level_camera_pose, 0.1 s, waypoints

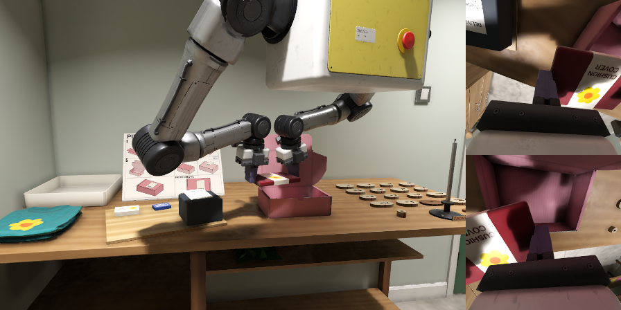R 216 215 1003, 18 95 24, 89 -27 38, 0. L 59 216 930, -7 99 13, 90 1 43, 0. Base. Camera 366, 0 15 99, 100 -1 0
R554554501518595524589473538000 L515554483493599513590501543000 B500500500

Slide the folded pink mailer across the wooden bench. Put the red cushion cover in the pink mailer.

R553553500517596524589475537000 L515554483494599513591500542000 B500500383
